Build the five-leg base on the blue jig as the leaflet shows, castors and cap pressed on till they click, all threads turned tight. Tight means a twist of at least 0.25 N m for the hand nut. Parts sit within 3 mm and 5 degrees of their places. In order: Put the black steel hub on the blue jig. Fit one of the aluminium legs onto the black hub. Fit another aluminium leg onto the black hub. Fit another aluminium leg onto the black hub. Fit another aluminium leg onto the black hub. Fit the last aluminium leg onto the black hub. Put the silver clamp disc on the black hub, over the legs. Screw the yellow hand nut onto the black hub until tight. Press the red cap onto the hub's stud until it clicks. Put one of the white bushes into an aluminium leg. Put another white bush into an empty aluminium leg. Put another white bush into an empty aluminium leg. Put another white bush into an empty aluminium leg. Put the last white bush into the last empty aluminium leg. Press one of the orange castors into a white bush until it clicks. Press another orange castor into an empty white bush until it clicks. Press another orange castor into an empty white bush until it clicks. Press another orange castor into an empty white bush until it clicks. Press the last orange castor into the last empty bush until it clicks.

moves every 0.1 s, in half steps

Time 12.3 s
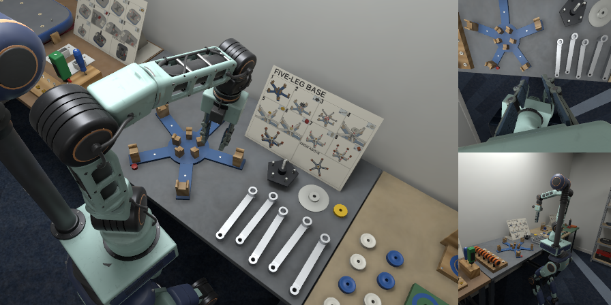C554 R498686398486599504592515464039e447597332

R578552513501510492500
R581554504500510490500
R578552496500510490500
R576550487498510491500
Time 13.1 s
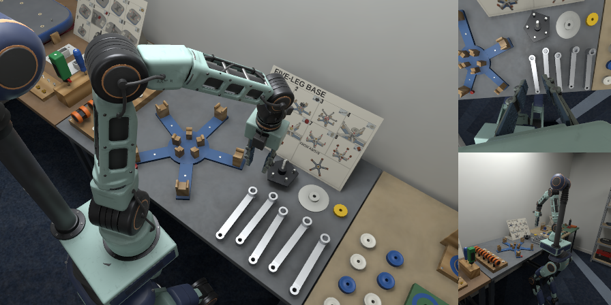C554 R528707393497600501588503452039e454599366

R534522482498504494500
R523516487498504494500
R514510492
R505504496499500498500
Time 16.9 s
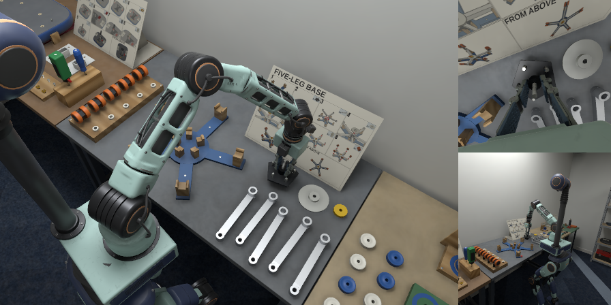C554 R556756423500600500575500434029e486635407

hold
hold
R497478500
R490456503500502500500
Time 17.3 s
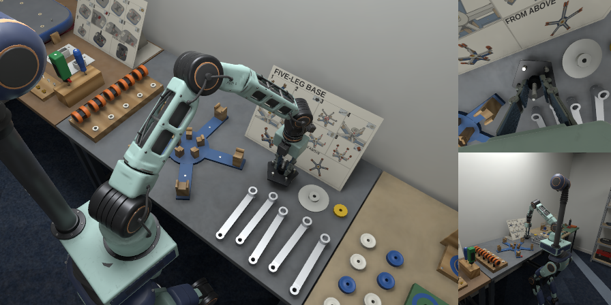C554 R556753423500600500575500434029e485635406

R462430513500504497500
R430416523500506500500
R409414532500506500500e415440487
R398422535500508500500
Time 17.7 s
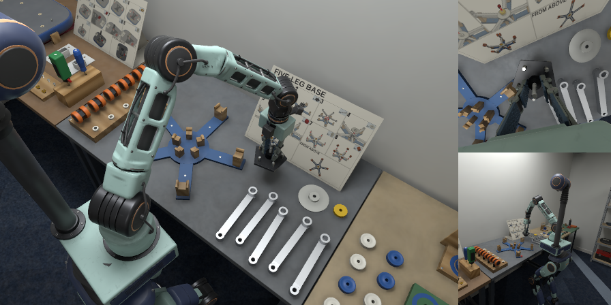C554 R540737429501600500572499431029e471623403

R391442538498510501500
R382460540500510503500
R376480542500510503500
R374494543500510500500e426480489
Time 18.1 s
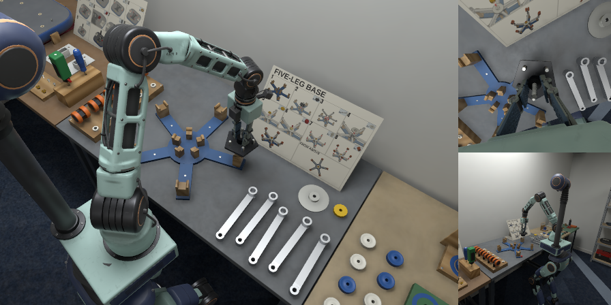C554 R515730438501600500567499425029e453614399

R376502542500510500500e430490493
R374508543500510503500
R377512540500510503500
R380516541501508502500
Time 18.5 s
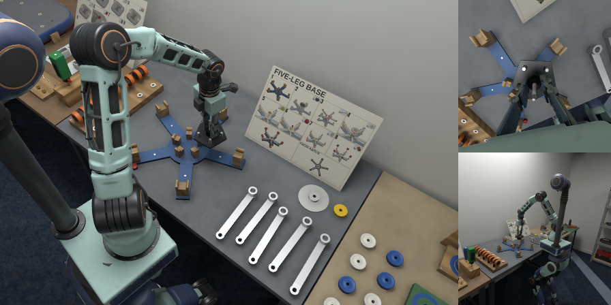C554 R488733448501600500561499420029e438612397

R388518538500508500500
R401520532500508500500e449514509
R436526521
R473526508501502502500
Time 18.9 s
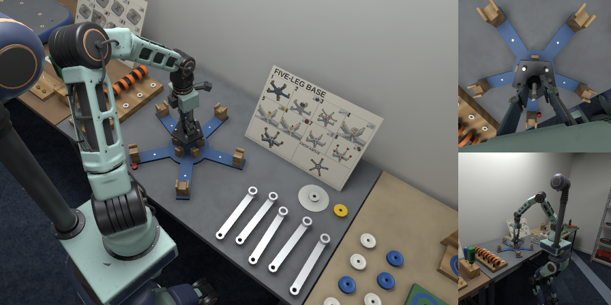C554 R470739455501600500557499418029e427614399

R496516501
hold
hold
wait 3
R500500500
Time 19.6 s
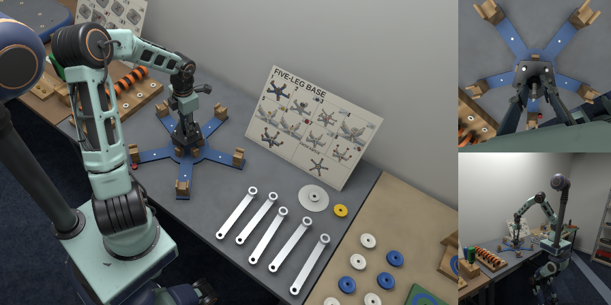C554 R470740454500600500557500418029e428615400

R501502502500498500500
R503506500
R500510500
R499516498
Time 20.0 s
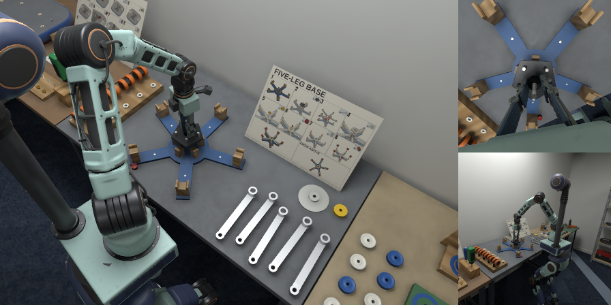C554 R470743455500600500557500418029e428616401

R499518498
R502518499
R500516500
R499516498
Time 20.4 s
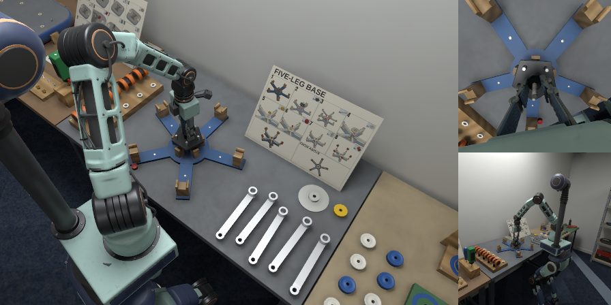C554 R470747455500600500557500418029e429618404

R499518498
R500516500
R500510500
hold
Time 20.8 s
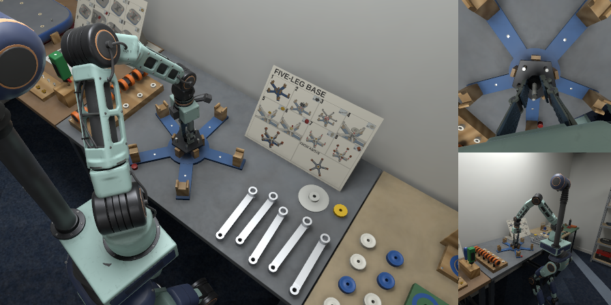C554 R470752455500600500558500418029e429620406

R502498499
hold
hold
R500496500
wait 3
R500500500500500500510
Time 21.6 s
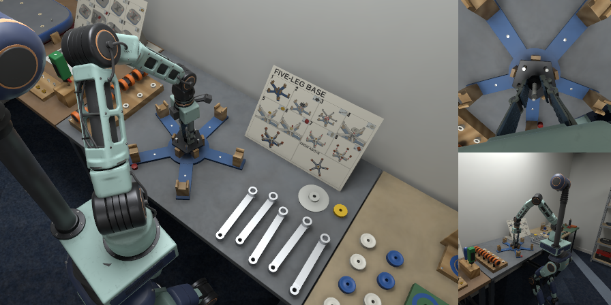C554 R470752455500600500558500418029e429620406

hold
hold
hold
hold
hold
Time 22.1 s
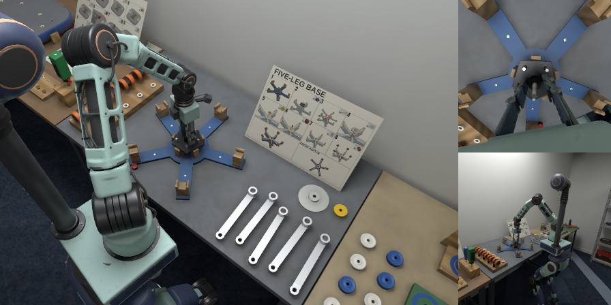C554 R470752455500600500558500418039e429620406

R499480498
R500458497
R500434497
R505418494500500500503
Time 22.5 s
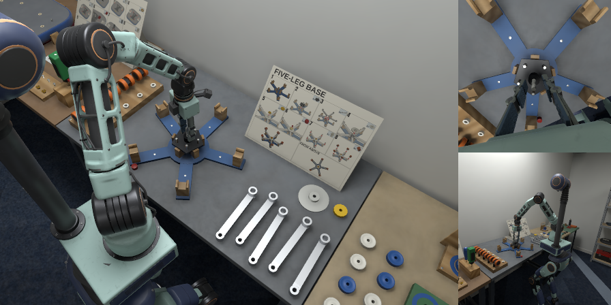C554 R470743454500600500557500418039e429616401

R520410477500498500500
R539420453498494501500
R561458428497492500500e527466449
R573498412497490500500e532478466
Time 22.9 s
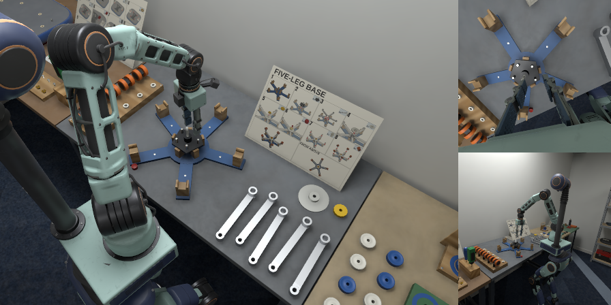C554 R478728444500600500560500420042e433607388

R579520405498488501500e539484475
R580526404500488500500
R577528406499490498500
R574528406499490498500
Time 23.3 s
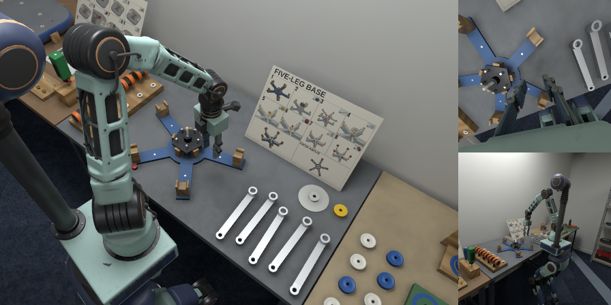C554 R495733423500600501567501426042e442604383

R576530405497488500500
R579530405497488500500
R579530405499490498500e553508507
R577528406499490498500
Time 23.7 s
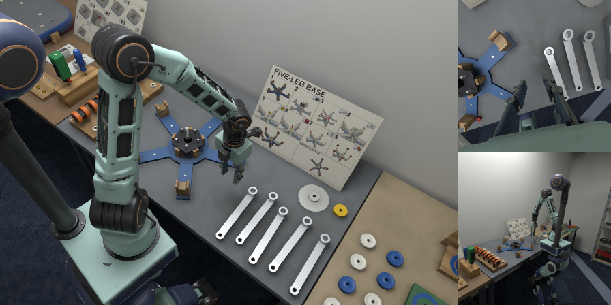C554 R511739402499600500573501432042e455605383

R577528406499488498500
R575530407499488498500
R567536419499490498500
R555544433499492498500
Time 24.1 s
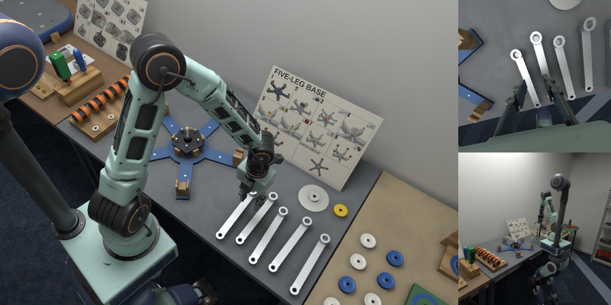C554 R527746382499600500579501438042e471609383

R531542461
R510534487
R502520499
hold
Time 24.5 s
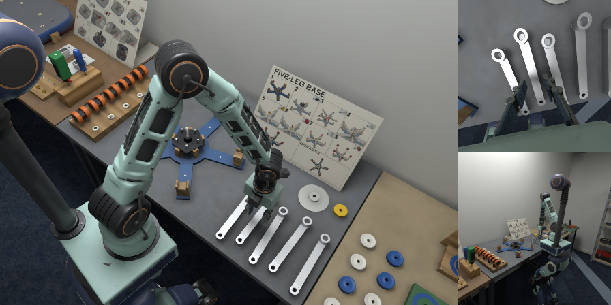C554 R531754377500600500580500439042e479613383

hold
hold
R501516504e507510512
R500532507500498500500
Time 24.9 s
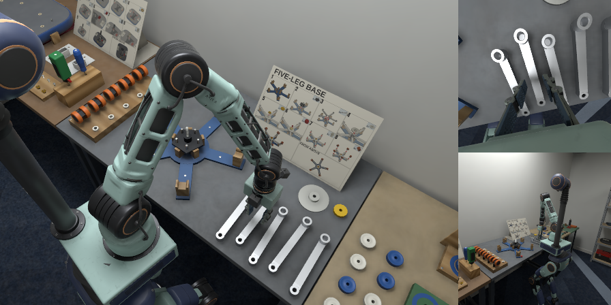C554 R531755377500600500580500439042e480614384

R499540506
R500542500
R502536499500500497500
R500526500
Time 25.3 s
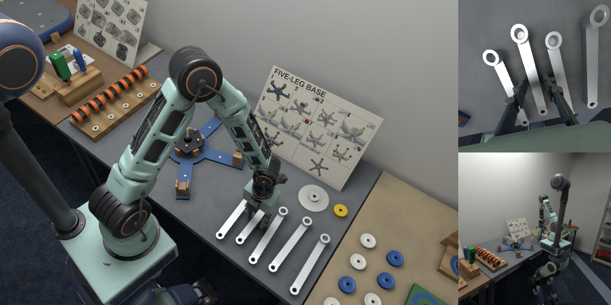C554 R531764378500600499580499440042e486618386

R498512501
hold
R500500500
R500500500500500500460
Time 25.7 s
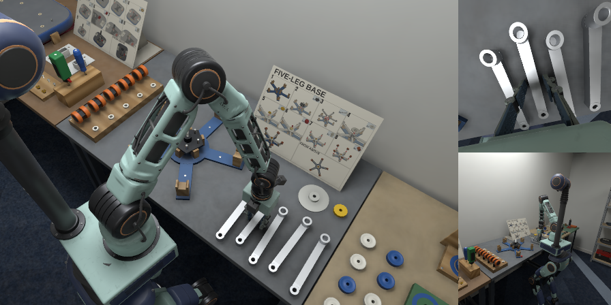C554 R531766378501600500580499440042e487619386

R500500500500500500460
R500500500500500500460
R500500500501500502465
hold
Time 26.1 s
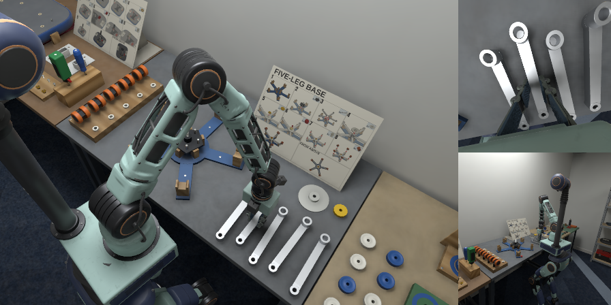C554 R531766378500600500580500440023e487619386

R500500500500500500500
hold
hold
R500480503500502500500
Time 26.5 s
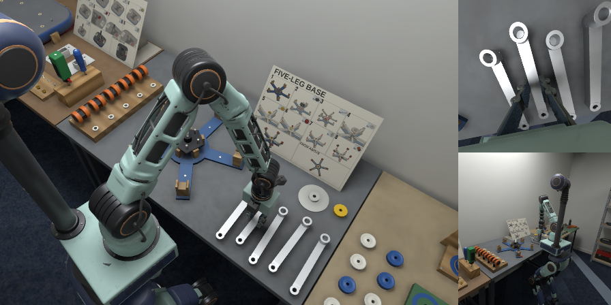C554 R531765378500600500580499440023e487619386

R497460510500504500500
R486442531500516500500
R472436556500532500500
R460442583500546500500e409482536
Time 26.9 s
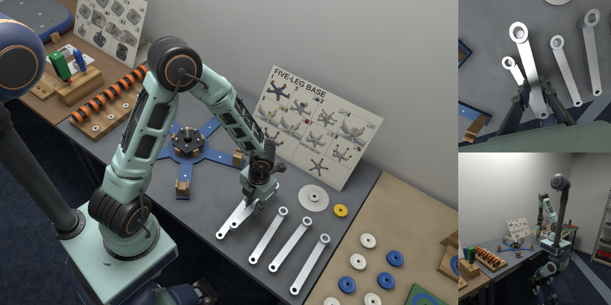C554 R527753387501600500568499427023e475613388

R452452602500556500500
R450464609500560500500
R448470610501560502500
R448470610501560502500
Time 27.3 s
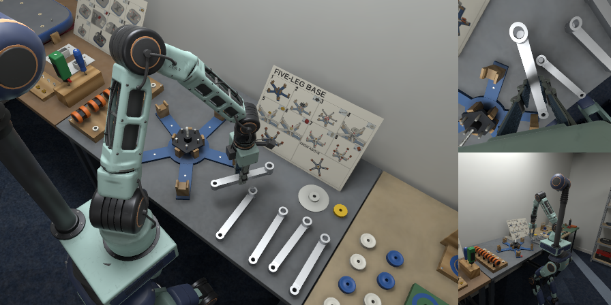C554 R516745411500600499529499404023e456613397

R448470610501562502500e425518537
R446476611503564500500e427526540
R448484607502560499500
R455490597502552499500
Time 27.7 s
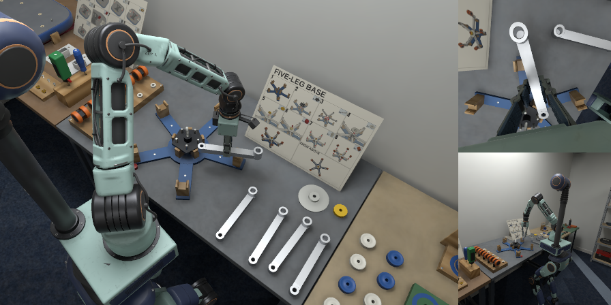C554 R505740435500600499484499401023e440618406

R464496578501542502500
R480512546503526500500
R492522519503512500500
R498518504
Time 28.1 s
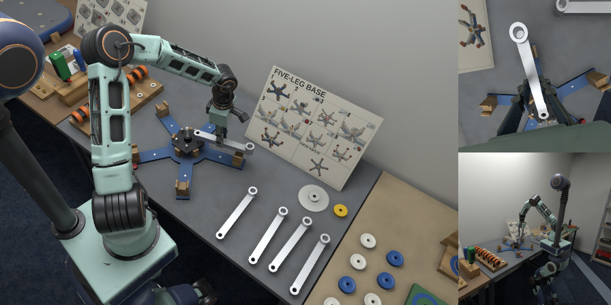C554 R501743444500600500467500405023e435624411

hold
hold
hold
R500504497
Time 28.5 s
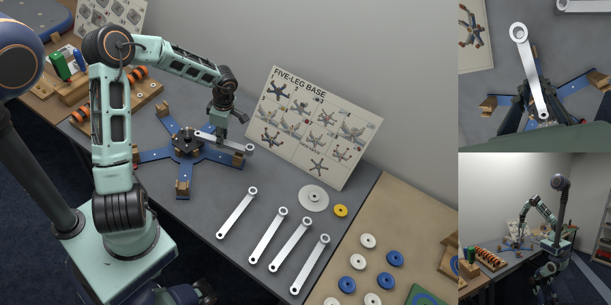C554 R501744444500600500467500405023e436624411

R500510497
R499514498
R500514500
R502514499
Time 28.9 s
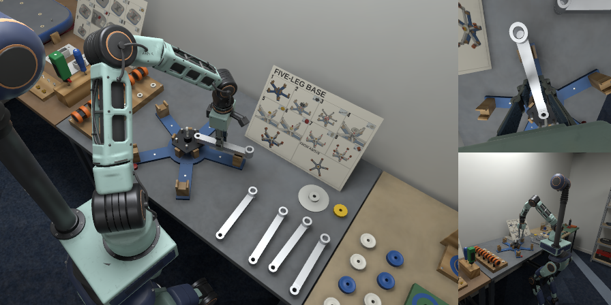C554 R501747444500600500468500405023e437625412

R502514499
R500516500
R500516500e496514511
R500514500e496514511
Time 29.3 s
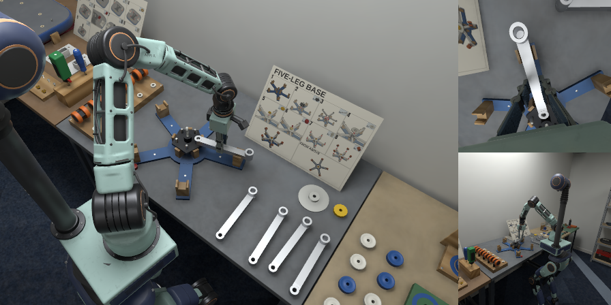C554 R501751443500600500467500405023e437627414

R499512498e499508506
R500506500e501502502
Re503502500
hold
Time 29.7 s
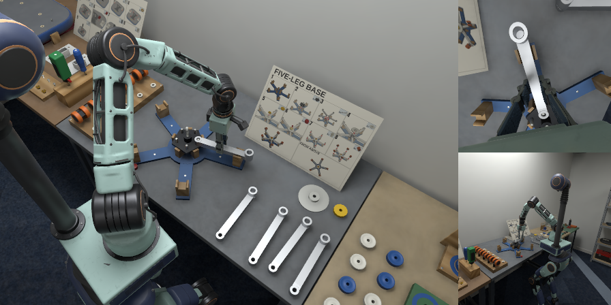C554 R501751444500600500467500405023e437628415

R499506498500500500500
hold
R499504498
R500502500500500500513
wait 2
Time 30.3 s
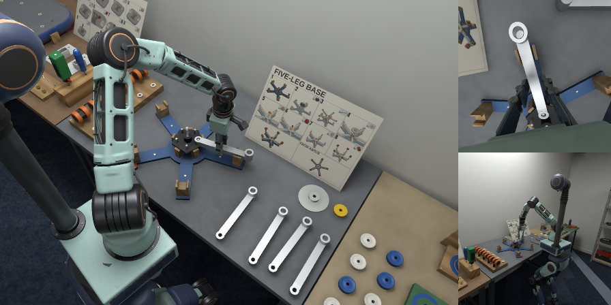C554 R501752444500600500467500405031e437628415

hold
hold
hold
R500478497
R504456492500498500505
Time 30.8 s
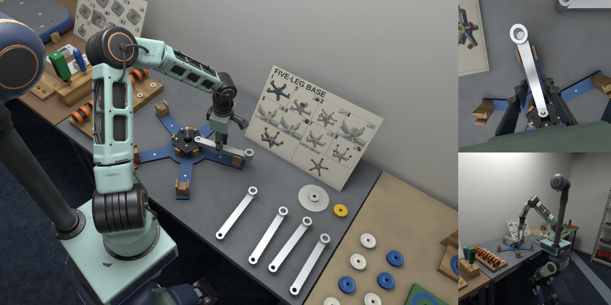C554 R501750443500600500467500405036e437627414

R518442471500488500500
R536440445500478500500
R553450417500468500500
R565466400498460501500
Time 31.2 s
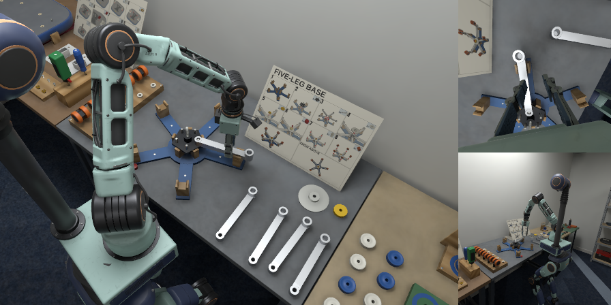C554 R508738432501600501482501402041e441617404

R570490394498456501500e561472464
R572508393500456500500e565484473
R569518392499458498500
R570518391497456500500
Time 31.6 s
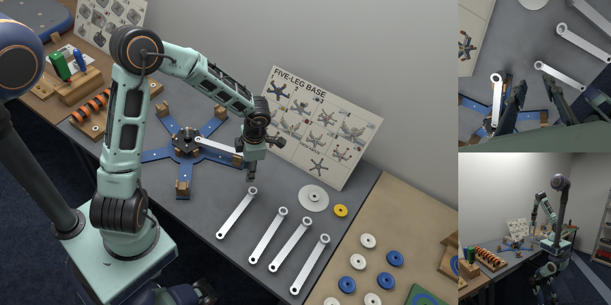C554 R525739405500600500519500402041e456613397

R569518392497456500500
R572518393499456498500
R569518392500456500500e577508469
R569518392500456500500e576512467
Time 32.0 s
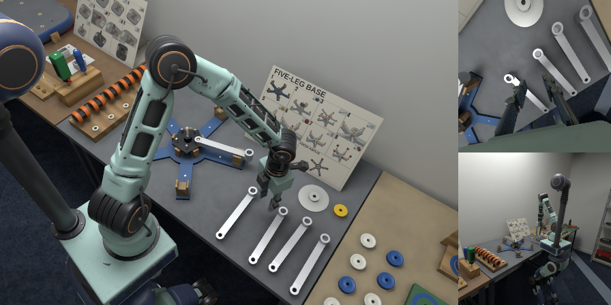C554 R540743381499600500551501414041e473613389

R569518392499456498500e577516462
R568518395500458497500e575518456
R561526406500462497500
R549534422499470498500
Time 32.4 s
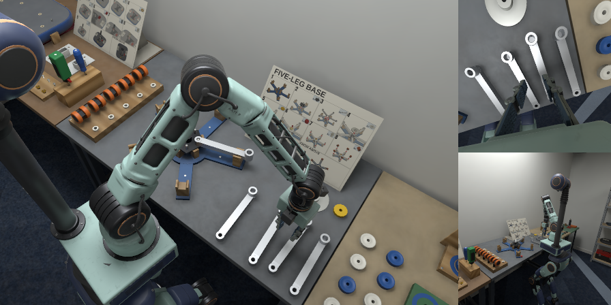C554 R554748359499600501574501433041e490618380

R529538455499482498500
R510534487
R502520499
R498508501499500498500
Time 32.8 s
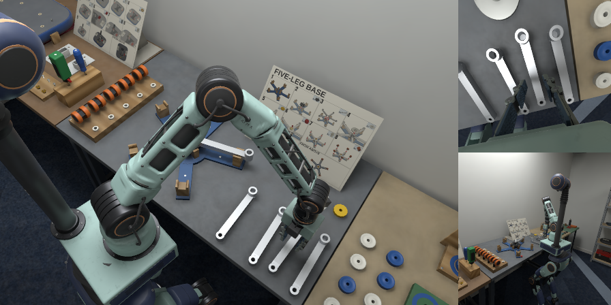C554 R556754355500600500577500437041e497622377

hold
hold
R502514503
R504530505
